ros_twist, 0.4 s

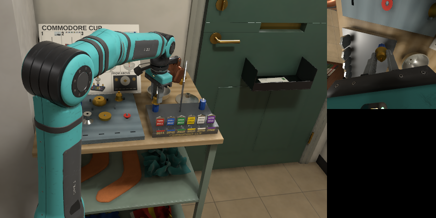R 610 -218 878, 0 0 -100, 76 65 0, 26. Camera -502 -244 1590, 82 0 -57, 5 -100 8

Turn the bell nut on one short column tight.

twist: {linear: {x: -0.001, y: -0.001, z: 0.002}, angular: {x: 0.00, y: 0.00, z: 0.49}}
gripper: {position: 0.036}
